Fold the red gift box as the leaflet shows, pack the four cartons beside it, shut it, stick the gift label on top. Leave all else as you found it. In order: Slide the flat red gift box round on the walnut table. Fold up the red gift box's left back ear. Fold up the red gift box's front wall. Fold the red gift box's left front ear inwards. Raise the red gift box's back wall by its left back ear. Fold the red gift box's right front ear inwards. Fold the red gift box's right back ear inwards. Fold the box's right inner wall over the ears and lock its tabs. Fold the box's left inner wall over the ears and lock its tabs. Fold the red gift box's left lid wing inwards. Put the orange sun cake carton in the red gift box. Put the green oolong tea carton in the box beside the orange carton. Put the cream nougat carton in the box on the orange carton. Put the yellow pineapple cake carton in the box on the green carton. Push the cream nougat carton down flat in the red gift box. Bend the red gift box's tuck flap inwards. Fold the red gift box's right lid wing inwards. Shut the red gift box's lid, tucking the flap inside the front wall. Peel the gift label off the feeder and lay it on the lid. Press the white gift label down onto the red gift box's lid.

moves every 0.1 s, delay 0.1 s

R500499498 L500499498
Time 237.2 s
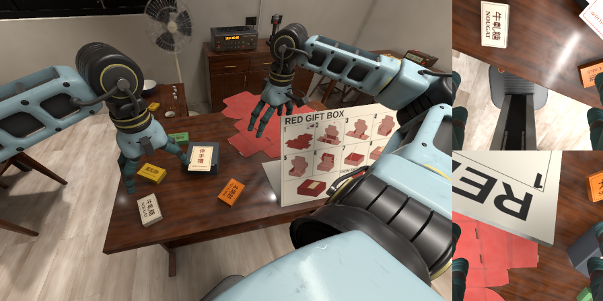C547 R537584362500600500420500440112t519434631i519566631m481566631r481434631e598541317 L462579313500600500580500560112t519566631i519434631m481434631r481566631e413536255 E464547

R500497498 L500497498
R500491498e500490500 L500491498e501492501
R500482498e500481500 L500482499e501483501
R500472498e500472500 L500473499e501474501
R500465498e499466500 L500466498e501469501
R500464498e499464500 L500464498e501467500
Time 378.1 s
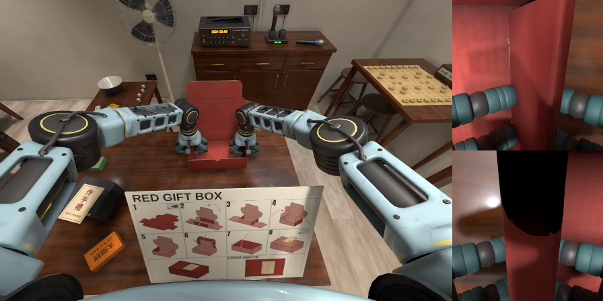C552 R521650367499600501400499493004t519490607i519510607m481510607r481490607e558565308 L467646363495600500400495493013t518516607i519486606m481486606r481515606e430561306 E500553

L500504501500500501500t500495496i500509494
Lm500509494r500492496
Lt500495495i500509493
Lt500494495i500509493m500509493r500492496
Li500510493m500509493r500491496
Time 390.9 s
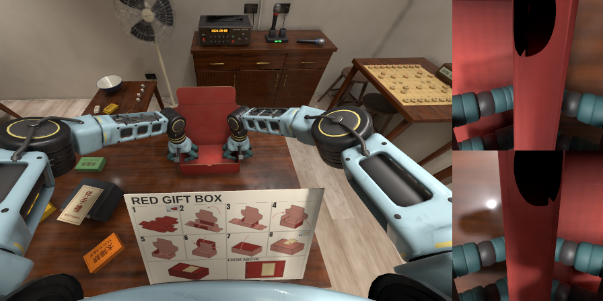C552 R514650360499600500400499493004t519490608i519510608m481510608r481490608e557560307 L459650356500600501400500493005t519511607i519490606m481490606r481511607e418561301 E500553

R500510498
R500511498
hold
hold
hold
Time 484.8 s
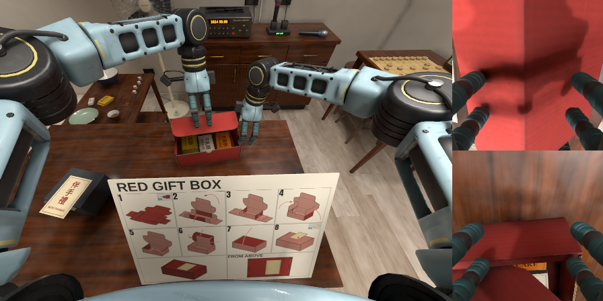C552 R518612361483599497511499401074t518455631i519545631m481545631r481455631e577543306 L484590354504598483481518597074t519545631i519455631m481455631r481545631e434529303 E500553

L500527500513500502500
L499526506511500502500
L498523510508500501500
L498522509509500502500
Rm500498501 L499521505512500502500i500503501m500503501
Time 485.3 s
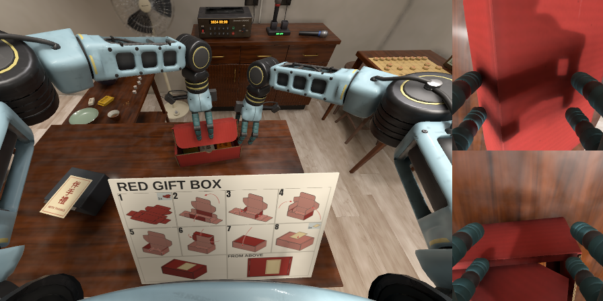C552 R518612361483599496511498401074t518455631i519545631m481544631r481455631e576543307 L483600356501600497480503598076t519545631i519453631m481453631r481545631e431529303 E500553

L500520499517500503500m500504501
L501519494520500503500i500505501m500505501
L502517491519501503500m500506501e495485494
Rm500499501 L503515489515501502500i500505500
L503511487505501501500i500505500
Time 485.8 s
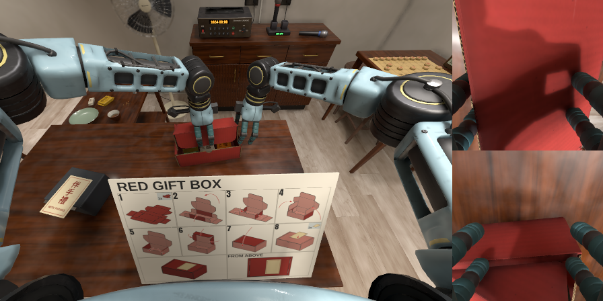C552 R518612361483599496511498401074t518455631i519545631m481544631r481455631e576543307 L483607355496598520481480596076t519546631i519454631m481454631r481546631e428525301 E500553

L503507485495500499500m500504500r500499501
L504503483488500498500m500503500r500496501
L504502481487500498500t500490501i500508500m500507500r500486501
L504504480490500498500t500491501i500508500m500508500
L504507479493500499500t500491500i500508500m500508500r500486500
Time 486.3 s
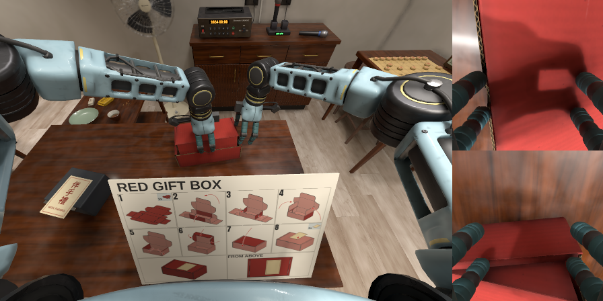C552 R518612361483599497511498401074t518455631i519545631m481545631r481455631e576543306 L485610349498599514481485597070t519546631i519459631m481459632r481546631e427526301 E500553

L504509479t500492500i500507500m500508500r500488500
L504511479i500507499m500507499r500487499e501500500
L504512480t500496500i500502500m500502500r500491500
L504511482t500501500i500497500m500497500r500497500
L502508487t500503500i500494500m500494500r500503500
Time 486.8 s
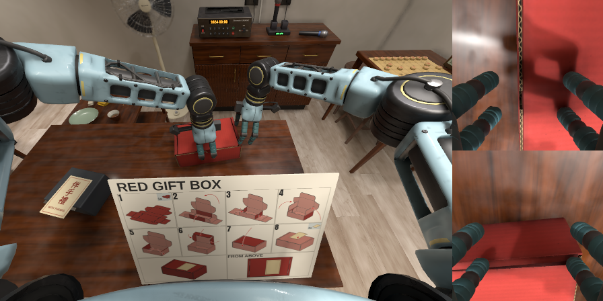C552 R518612361483599497511498401074t518455631i519545631m481545631r481455631e576543307 L486613341498599511481489597054t519538631i519467631m481467631r481535631e427526301 E500553

Lt500504500i500493500m500493500r500504500
Li500494500m500494500r500503500
Lt500501500i500495500m500495500r500502500
Lr500502500
Rr500501500 Li500497500
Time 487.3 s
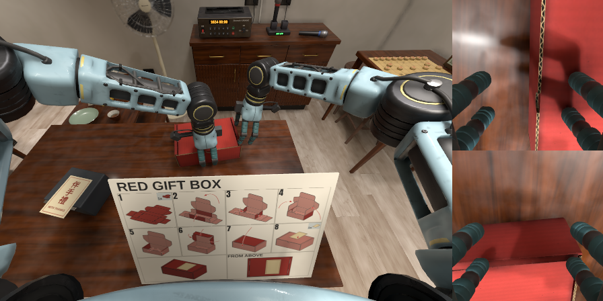C552 R518612361483599497511498401074t518455631i519545631m481545631r481455631e576543307 L487614339498599511481489598067t519543631i519459631m481459631r481541631e427526301 E500553

R501503499 L500498500t500501500m500498500
R501494499 L500489500r500502500
R498481500504498499500 L495479504501500500500
R493466502506496500500m500499500 L487470511506500501500t500501500i500497500m500497500r500503500
R488456502507494500500m500501499 L478466517511500502500e485481487
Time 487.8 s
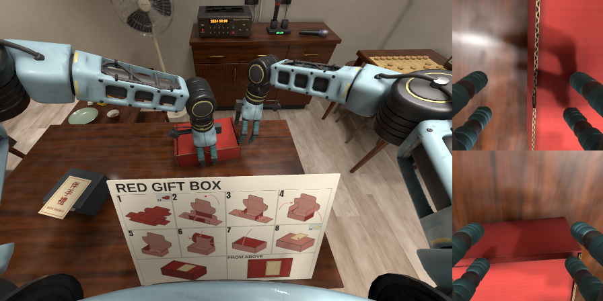C552 R517608361484599499512501401074t518455631i519545631m481544632r481455631e577541305 L485609339498599512481488597071t519544631i519457631m481457631r481543631e425523298 E500553

R484454502508493501500 L470465523514500503500i500498500e482480484
R485463502506494501500 L466468527515500503500e481482484
R490477501504496501500 L466471527515500503500
L474478522512500503500
L484486513
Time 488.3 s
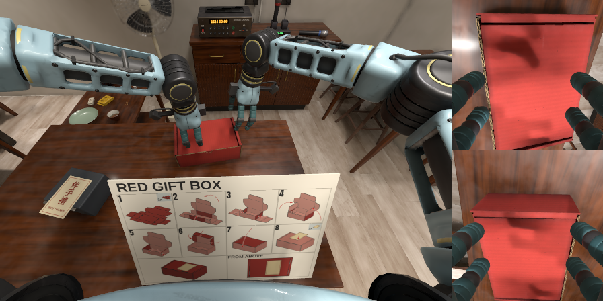C552 R513595362483598505519508402074t518455631i519545631m481545631r481455631e576535305 L473597350495595530482469593073t519545631i519455631m481455631r481545631e417517292 E500553

L493493505504500501500
hold
L500499499
hold
hold
hold
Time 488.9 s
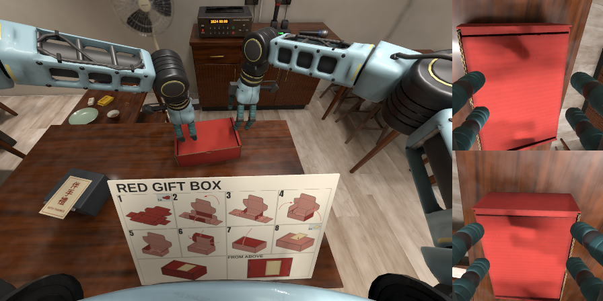C552 R512595362483598505519509402074t518455631i519545631m481545631r481455631e576535305 L471595352494594534482466592073t519545631i519455631m481455631r481545631e416516291 E500553

R501500499
R501500500 L500499498
hold
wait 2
L489500496e490505497
L478500494e478510493
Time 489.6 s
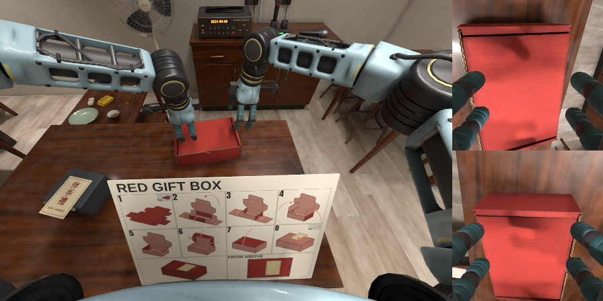C552 R513595363483598505519509402074t518455631i519545631m481545631r481455631e576535305 L471595351494594534482466592073t519545631i519455631m481455631r481545631e415516291 E500553

L464500492e466515487
L456500490e458520482
L455500491e460519480
L460500491
L474500494
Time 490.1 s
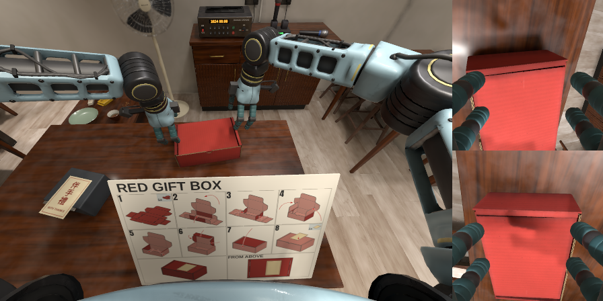C552 R513595363483598505519509402074t518455631i519545631m481545631r481455631e576535305 L455595348495594534482466592073t519545631i519455631m481455631r481545631e400522284 E500553

L486500496
hold
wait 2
L501499499
hold
hold
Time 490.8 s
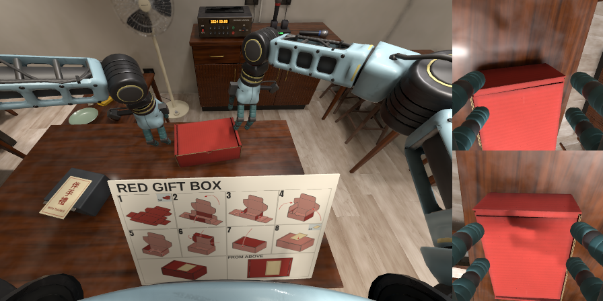C552 R513595363483598505519509402074t518455631i519545631m481545631r481455631e576535305 L452595347494594534482466592073t519545631i519455631m481455631r481545631e398524282 E500553

L501499499
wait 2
R500498499 L501497499
R501494499e498494500 L501493499e502495501
R501488498e498488500 L500487499e502488501
R501480498e498481500 L500480499e502481501
R500473498e498477500 L500473499e501477501
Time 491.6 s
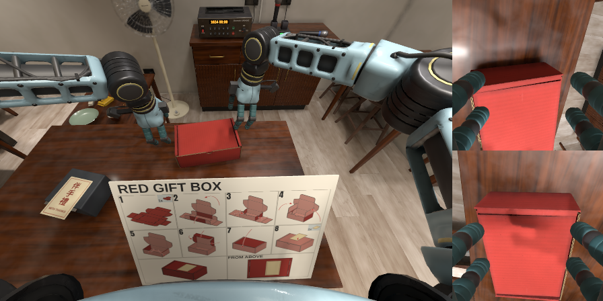C552 R513595362483598505519509402074t518455631i519545631m481545631r481455631e576534305 L452594347494594534482466592073t519545631i519455631m481455631r481545631e398523281 E500553

R500468499e498474500 L501468499e501474501
R500469499e498473501 L501469499e501473501
R501471499e498473501 L501470499e501472502
R501471499e498472501 L500470499e501471502
R501470499e498471501 L500470499e501470502
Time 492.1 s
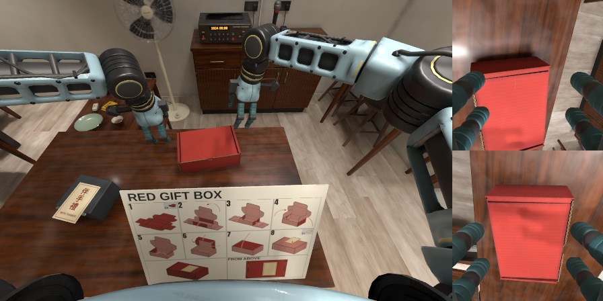C552 R513594363483598505519509402074t518455631i519545631m481545631r481455631e576534305 L452593348494594534482466592073t519545631i519455631m481455631r481545631e398523281 E500553

R501468499e498470500 L500468499e501470501
R501470498e498472500 L501470498e502471502
R501471498e498473501 L501471498e502472501
R501473498e498475501 L501473499e502474502
R501473499e498475501 L500473499e501474502
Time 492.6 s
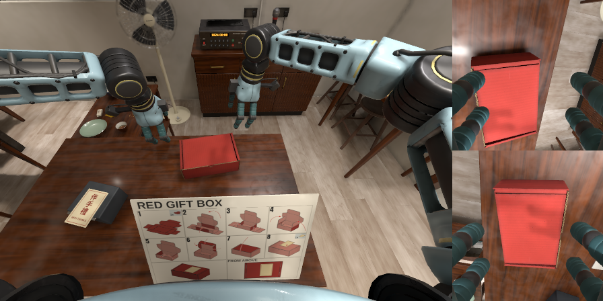C552 R513593362483598505519509402074t518455631i519545631m481545631r481455631e576534305 L452593347494594534482466592073t519545631i519455631m481455631r481545631e398522281 E500553

R500472499e498474501 L500472499e501473502
R500471499e498473501 L500471499e501472502
R500470499e498472501 L501470499e502471502
R501470498e498472501 L501470499e502471502
R501472498e498473501 L501472499e502472502
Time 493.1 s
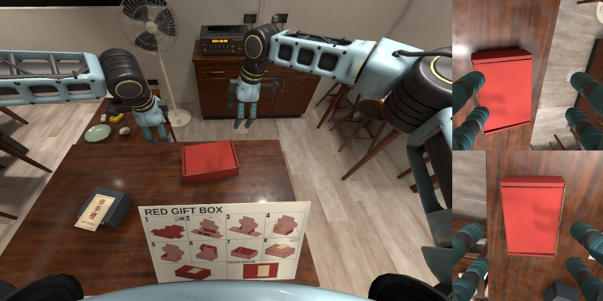C552 R513593362483598505519509402074t518455631i519545631m481545631r481455631e576534305 L452593347494594534482466592073t519545631i519455631m481455631r481545631e398523281 E500553

R501476498e498474501 L501476498e502474502
R501482499e498479501 L501481498e502478503
R501489499 Le502486503
hold
L500498499
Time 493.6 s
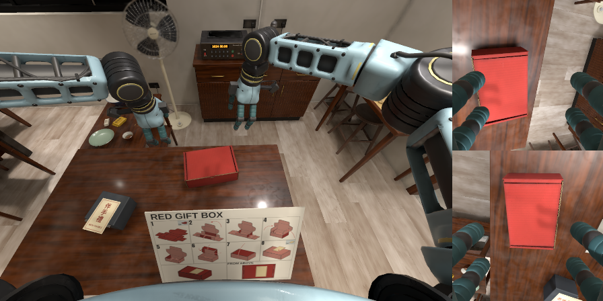C552 R513595362483598505519509402074t518455631i519545631m481545631r481455631e576535305 L452595347494594534482466592073t519545631i519455631m481455631r481545631e398523282 E500553

hold
hold
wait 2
B500508500
B499521500
B499532500
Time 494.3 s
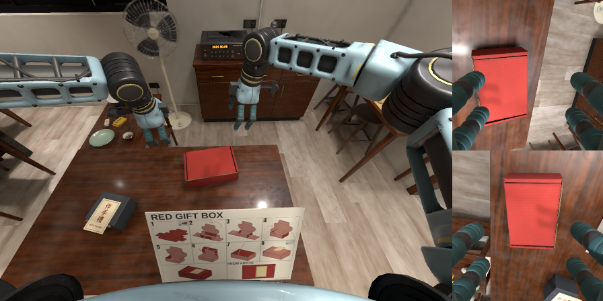C552 R512595362482598505519509402074t518455631i519545631m481545631r481455631e572535305 L451594347494594534482466592073t519545631i519455631m481455631r481545631e394523281 E500553

B499536500
B499530500
B499517500
hold
hold
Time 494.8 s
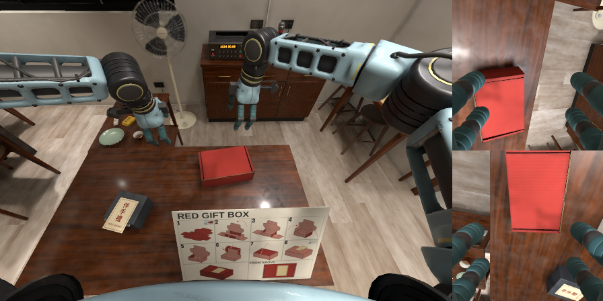C552 R514595362484599505520508402074t518455631i519545631m481545631r481455631e581535305 L453595347495594534482466592073t519545631i519455631m481455631r481545631e402523282 E500553

hold
hold
hold
hold
hold
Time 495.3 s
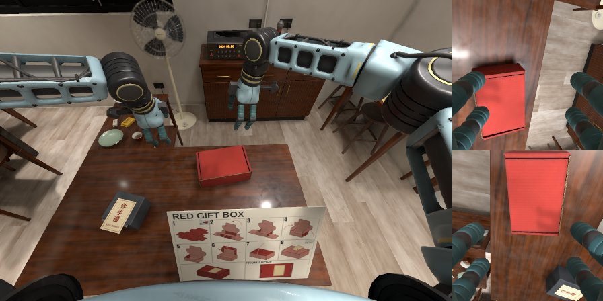C552 R513595362483598505519509402074t518455631i519545631m481545631r481455631e576535305 L452595347494594534482466592073t519545631i519455631m481455631r481545631e398523281 E500553

hold
hold
L495510489503501500500t500490500i500509500m500509500r500490500e487513493
L484522478507503500500t500487500i500512500m500511500r500487500e474526483
L473538464511505500500t500488500i500512500m500511500r500487500e459546468
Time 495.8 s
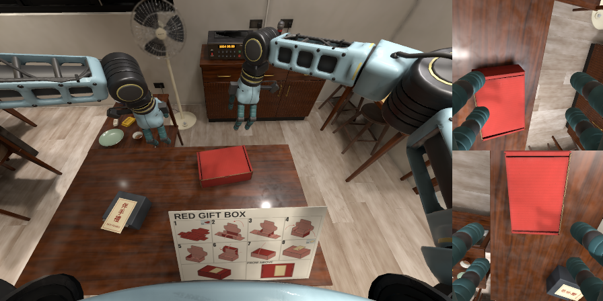C552 R512595362482598505519509402074t518455631i519545631m481545631r481455631e575535304 L450596346494594535483465592065t519540631i519458631m481458631r481541631e394526279 E500553

L467547454514507500500t500488500i500512500m500512500r500488500e453558452
L464554447513508499500t500495500i500511500m500512500r500490500e452564435
L464556444511510497500t500495500i500505500m500505500r500495500e460558419
L463557443510514491500t500496500i500505500m500506500r500495500e471549395
L462556444513517487500t500495499i500506498m500506498r500495499e484532384
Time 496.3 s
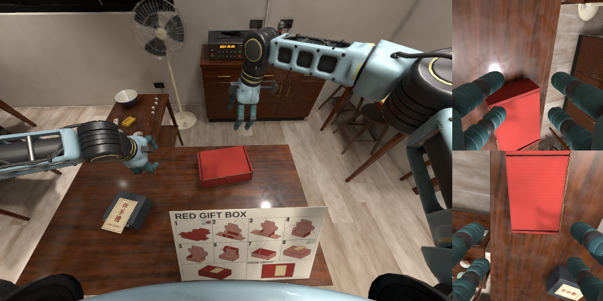C552 R513595362483598505519509402074t518455631i519545631m481545631r481455631e576535305 L438616329501587550491450586038t519527631i519473631m481473632r481527631e377549253 E500553

L463549447519513491500t500497500i500503500m500503500r500498500e497514394
L464542450524506500500t500494499i500510498m500510498r500491498e508508411
L467536451526501506500t500500501i500499501m500500501r500500501e515508427
L470534450522500508500m500499500e513500446
L470532447518501507500i500496501e509489468
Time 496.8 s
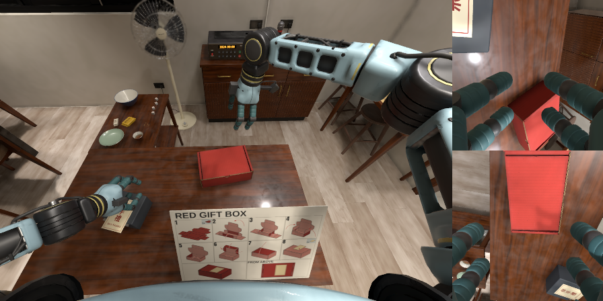C552 R513595363483598505519509402074t518455631i519545631m481545631r481455631e576535305 L423634310511570571498429570026t519522631i519479631m481479631r481521630e379554217 E500553

L468530446515503505500r500502500e502480491
L467526447515506503500e496479511
L467524447516508501500e490486533
L468524448517510499500
L476526461515509498500
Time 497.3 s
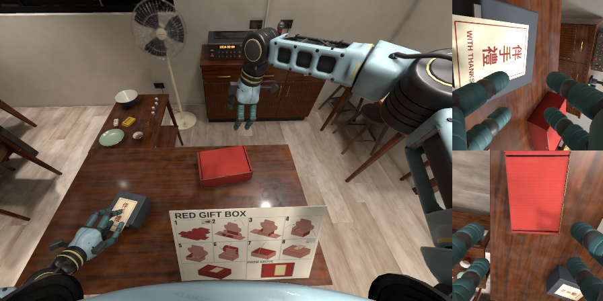C552 R513595363483598505519509402074t518455631i519545631m481545631r481455631e576535305 L408646289510554584507416553031t519524632i519476631m481476631r481524631e378548221 E500553

L486528479512507498500
L495521493508504498500
L499513500
hold
L501500501501500501500
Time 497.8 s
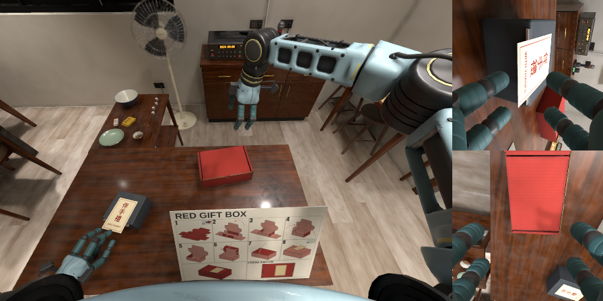C552 R513595363483598505519509402074t518455631i519545631m481545631r481455631e576535305 L404655281518542589508409542031t519524632i519476631m481476631r481524631e376557239 E500553

hold
L501499500
L502502505t500494500i500505500m500505500r500495500
L503506514500501500500
L504510523500502500500t500494500i500505500e502509510
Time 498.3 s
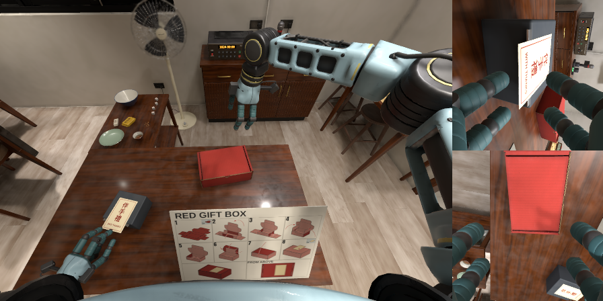C552 R513595363483598505519509402074t518455631i519545631m481545631r481455631e576535305 L404655282518542589509409541027t519521632i519478631m481478631r481522631e376558240 E500553

L505512526t500494500i500505500m500504500r500496500e502510511
L506511522t500494500i500505500m500504500r500496500e502510509
L504506514t500494500i500505500m500504500r500496500
Lt500494499i500505500m500504500r500496500
Lt500494499i500505500m500504500r500496500
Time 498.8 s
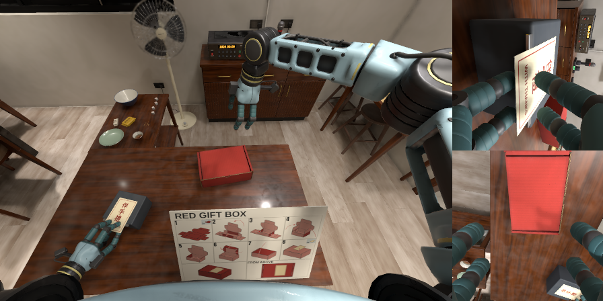C552 R513595363483598505519509402074t518455631i519545631m481545631r481455631e576535305 L405659291520542588509409541011t519512632i519485631m481484631r481516631e377561243 E500553

Lt500494500i500505500m500504500r500496500
Lt500495500i500505500m500504500r500496500
Li500505500m500504500r500496500
Lt500501500i500505500m500504500r500496500
Li500501499m500504500r500496500
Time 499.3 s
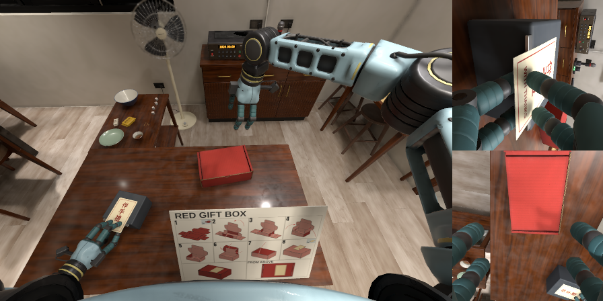C552 R513595363483598505519509402074t518455631i519545631m481545631r481455631e576535305 L405659291520542588509409541000t519506632i519490632m481489631r481511631e377561243 E500553

Lt500495498i500507497m500505498r500495498
Lt500488495i500513494m500511495r500489495
Lt500485492i500519490m500516491r500484491
Lt500486493
Li500517491
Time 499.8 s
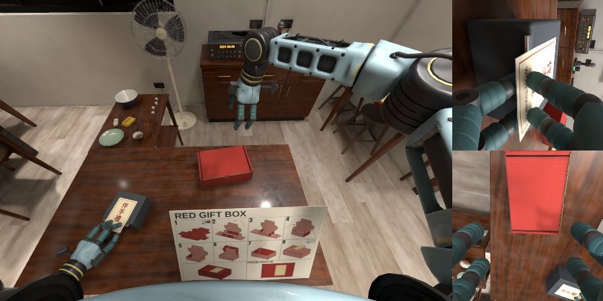C552 R513595363483598505519509402074t518455631i519545631m481545631r481455631e576535305 L405659291520542589509409541000t519505631i519493631m481493630r481506629e377561243 E500553

Lr500487493
hold
hold
L502490500
L502480503
L503471505
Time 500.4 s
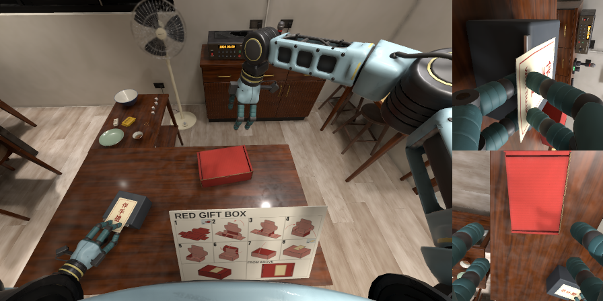C552 R513595363483598505519509402074t518455631i519545631m481545631r481455631e576535305 L405658291519542588509409541000t519504630i519493631m481494630r481506629e377559241 E500553

Re499500500 L503464508499500501500t500489494i500519490r500490495e497468473
L504460510497500501500t500491495m500518491r500493497e499463470
L505458514494500502500t500494497i500524487m500519489e502461469
L505459518492500502500i500525486r500492496e505463467
L505460521491501502500i500524487m500518490
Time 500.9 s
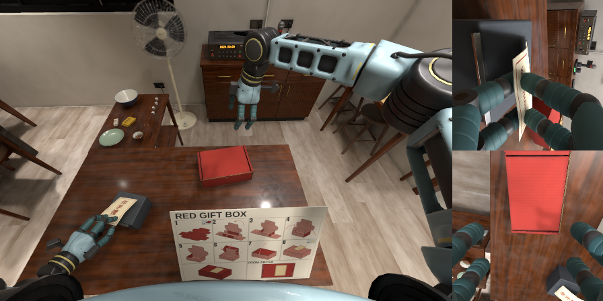C552 R513595363483598505519509402074t518455631i519545631m481545631r481455631e576535305 L406644296518547586510412546000t519501629i519490632m481492630r481503628e376545230 E500553

L505461521491501502500i500523487
L506463519492501502500
L506473512
hold
L503493501499500500500
